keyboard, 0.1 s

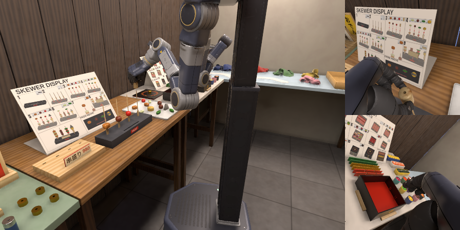R 254 244 1506, -9 94 33, -25 -34 91, 96, tips 15 -12 123, 21 106 124, 4 106 125, -13 107 122, -28 104 102. L -195 267 1072, -15 91 39, 95 3 31, 10, tips 16 -29 124, 16 -63 126, 7 -45 62, -10 -43 56, -22 -42 51. Base. Camera 497, 0 39 92, 100 1 0

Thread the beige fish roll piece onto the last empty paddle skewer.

L> f2 x10
